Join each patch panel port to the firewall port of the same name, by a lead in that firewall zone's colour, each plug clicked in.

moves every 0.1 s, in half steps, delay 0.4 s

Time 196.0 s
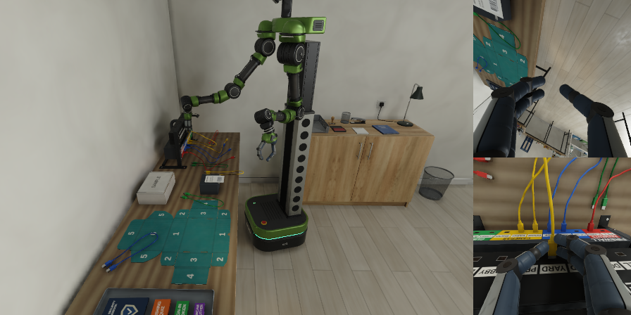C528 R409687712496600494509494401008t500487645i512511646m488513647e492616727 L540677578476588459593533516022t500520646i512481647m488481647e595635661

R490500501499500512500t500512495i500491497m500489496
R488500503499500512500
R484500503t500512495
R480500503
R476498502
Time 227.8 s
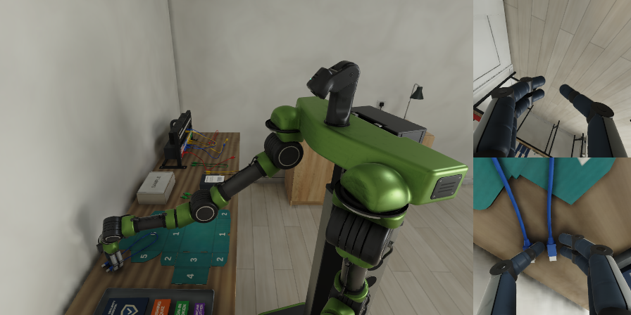C528 R371733443498600492579497438022t500479645i512519647m488519646e469665455 L537744303477588458593533518022t500520646i512481647m488481647e592702386

Rt500505500i500495500m500495500
Rt500503500i500495500m500498500
Rt500499500i500495500m500501500
Rt500504499i500498499m500497499
Rt500510496i500495497m500492497
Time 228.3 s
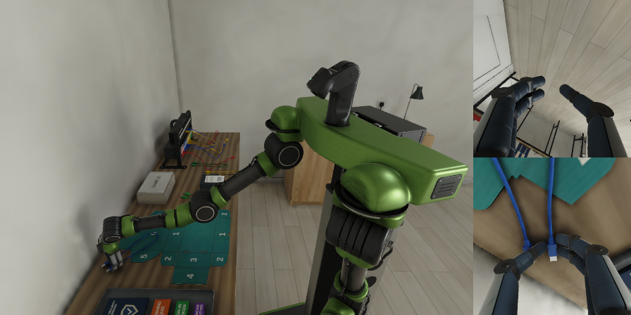C528 R371733443498600492579497438012t500485646i512513647m488514647e469665455 L537744303477588458593533518022t500520646i512481647m488481647e592702386

Rt500516493i500491495m500488495
Rt500516493i500489495m500487495
hold
hold
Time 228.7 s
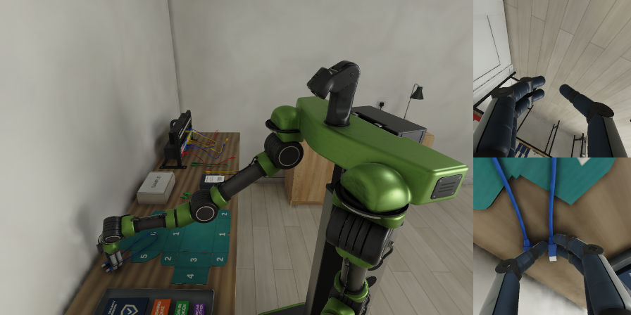C528 R371733443498600492579497438010t500485646i512510647m488514647e469665455 L537744303477588458593533518022t500520646i512481647m488481647e592702386

R502496502 L502498500
R502490502e496488500 L502492500e498494498
R502482502e496480500 L502482500e498486498
R502470500e496466500 L502472500e498472498
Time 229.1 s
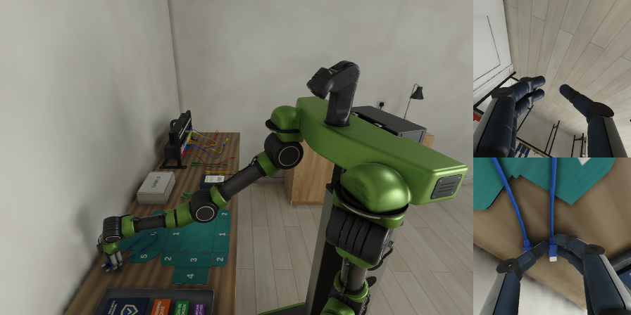C528 R371733443498600492579497438006t500488645i512510646m488513647e469665455 L537744303477588458593533518022t500520646i512481647m488481647e592702386

R502460500e496456500 L502462500e500462498
R504448500e498448500 L502452500e500452498
R504440500e498442500 L502442500e498446498
R504430500e498440500 L502432500e498444496
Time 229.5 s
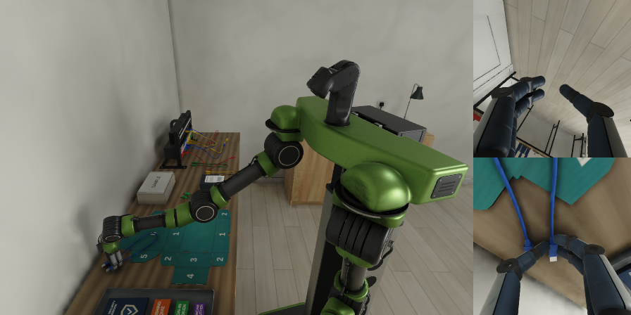C528 R371732443498600492579497438006t500488645i512510646m488513647e469664455 L537743303477588458593533518022t500520646i512481647m488481647e592702386

R502428500e498440500 L500428500e498444496
R502432500e498440500 L500434500e498444496
R502438500e496438500 L500440500e498444498
R502440500e496438500 L502442500e500444498
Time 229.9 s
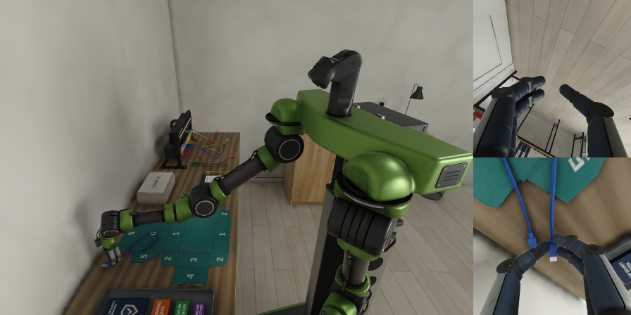C528 R371725443498600492579497438006t500488645i512510646m488513647e469657455 L537736303477588458593533518022t500520646i512481647m488481647e592695386

R504444500e496438500 L502446500e500444498
R504442502e496438500 L502444502e500444498
R504440502e498438500 L502442502e500442498
R502438502e496436500 L502438500e498442498
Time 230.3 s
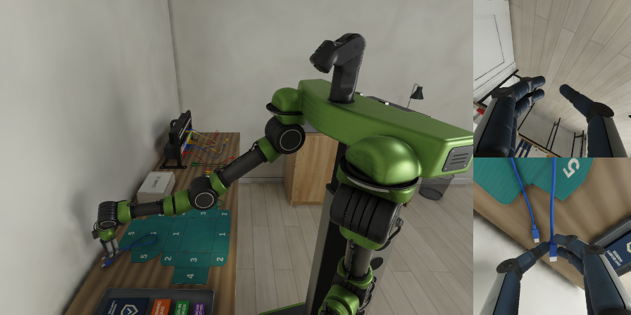C528 R371714443498600492579497438006t500488645i512510646m488513647e469648455 L537725303477588458593533518022t500520646i512481647m488481647e592686386

R502440500e496436500 L502440500e498442498
R502438500e496436500 L502440500e498444498
R502440500e496438500 L502444500e498444498
R504442500e496438500 L502444500e500444498
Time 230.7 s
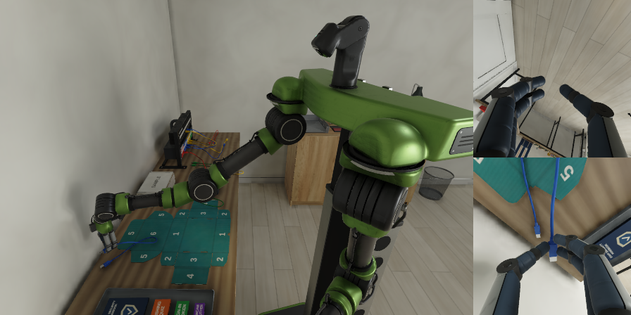C528 R371705443498600492579497438006t500488645i512510646m488513647e470639455 L537716303477588458593533518022t500520646i512481647m488481647e592676386

R504442500e496438500 L502444500e498444498
R504440500e498438500 L502440500e498444498
R504440500e496438500 L502442500e498444498
R502440500e496438500 L502442500e498444498
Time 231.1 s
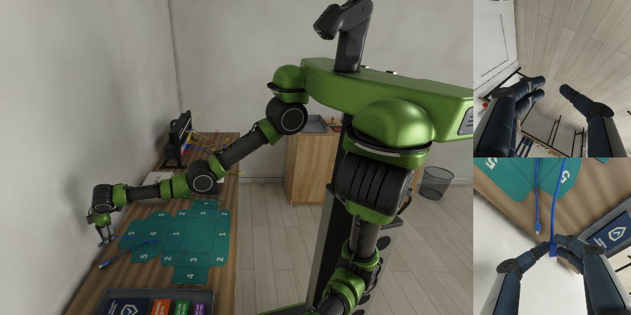C528 R371696443498600492579497438006t500488645i512510646m488513647e469630455 L537707303477588458593533518022t500520646i512481647m488481647e592667386

R502440500e496438500 L502442500e498444498
R502440502e496438500 L502442500e498444498
R504442502e496438500 L502442500e500444498
R504442502e496438500 L502442500e500444498
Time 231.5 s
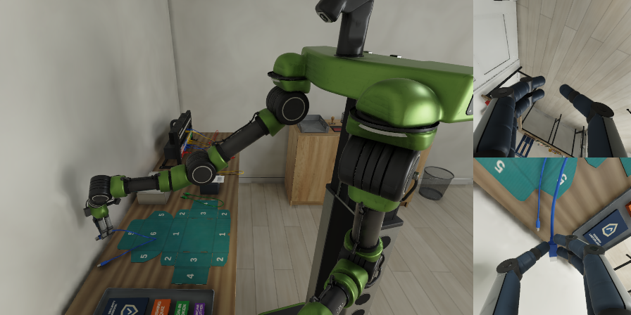C528 R371687443498600492579497438006t500488645i512510646m488513647e470621455 L537698303477588458593533518022t500520646i512481647m488481647e592658386

R504442500e496438500 L502442502e500444498
R504442500e496438500 L502444502e500444498
R504440500e496438500 L502442500e498444498
R504440500e496436500 L502444500e498444498
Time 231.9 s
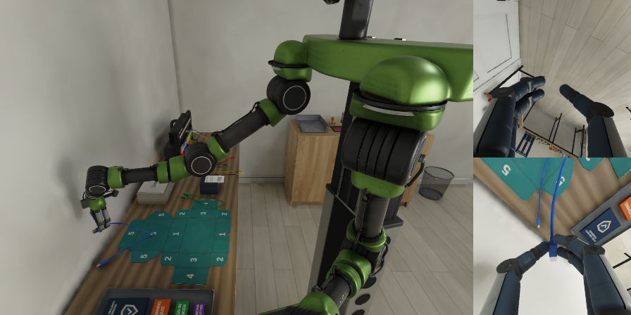C528 R371678443498600492579497438006t500488645i512510646m488513647e470612455 L537689303477588458593533518022t500520646i512481647m488481647e592649386

R502442500e496434500 L502446500e498442498
R502448500e494432500 L502452500e500442498
R502458500e494438500 L502460500e500448500
R504468502e494454500 L502470500e500462498
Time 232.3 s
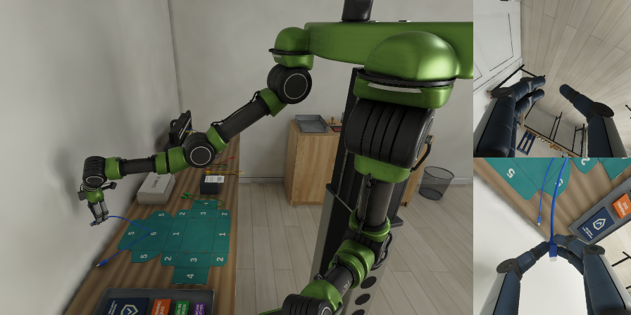C528 R371669443498600492579497438006t500488645i512510646m488513647e470603455 L537680303477588458593533518022t500520646i512481647m488481647e592640386

R504480502 L502480500
hold
hold
hold
